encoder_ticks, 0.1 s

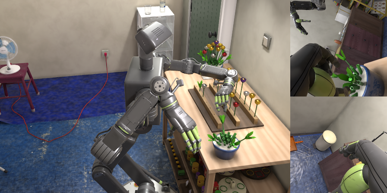R joints 91 113 -32 129 -82 113 -132, 201 -460 433, -1 0 -100, 82 -57 0, 96, tips 15 -12 123, 21 106 124, 4 106 125, -13 107 122, -28 104 102. L joints 55 46 -57 89 133 -79 -109, 426 102 190, 8 -62 -78, 67 62 -42, 29, tips 15 -17 125, 15 -77 125, 6 -43 74, -10 -40 66, -21 -40 58. Torso joints 449. Base. Camera 157 -1307 1149, -9 84 -53, 99 10 -2
3086,3329,1681,3512,1118,3329,543,96,15,-12,123,21,106,124,4,106,125,-13,107,122,-28,104,102,2679,2566,1401,3058,3562,1147,803,29,15,-17,125,15,-77,125,6,-43,74,-10,-40,66,-21,-40,58,449,0,0,2048

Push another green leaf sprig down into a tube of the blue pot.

3087,3330,1680,3512,1118,3328,543,96,15,-12,123,21,106,124,4,106,125,-13,107,122,-28,104,102,2696,2619,1407,3079,3586,1161,892,29,16,-16,124,15,-77,125,6,-43,74,-10,-40,66,-21,-39,59,449,0,0,2048
